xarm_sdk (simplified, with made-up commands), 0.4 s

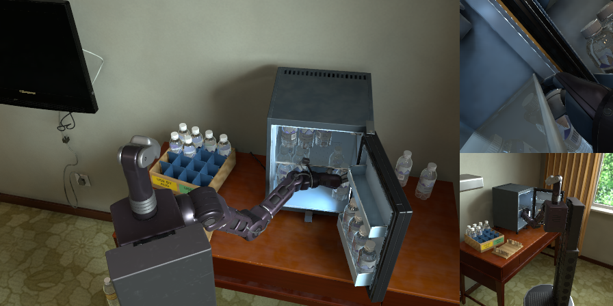R 260 -764 212, 42 -91 -6, -91 -42 0, 30, tips 13 17 105, 20 60 105, 5 60 105, -8 34 55, -18 33 50. Base. Camera -796 45 1425, 71 -24 -66, -35 -94 -3
arm.set_servo_cartesian([260.4, -763.8, 212.2, 179.9, -86.8, -65.1])
arm.set_gripper_position(314)
arm.move_thumb(12.9, 17.2, 104.6)
arm.move_index(19.6, 59.6, 105.1)
arm.move_middle(4.8, 59.5, 105.1)
arm.move_ring(-8.4, 34.2, 55.3)
arm.move_little(-17.9, 32.8, 50.2)
base.move(0.0, 0.0, 0.0)

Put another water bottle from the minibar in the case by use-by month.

arm.set_servo_cartesian([260.2, -763.8, 212.2, 180.2, -86.8, -65.5])
arm.set_gripper_position(135)
arm.move_thumb(12.8, 22.9, 103.6)
arm.move_index(19.7, 56.5, 105.3)
arm.move_middle(4.8, 55.3, 104.4)
arm.move_ring(-8.4, 34.5, 55.4)
arm.move_little(-17.7, 33.0, 49.9)
base.move(0.0, 0.1, 0.0)
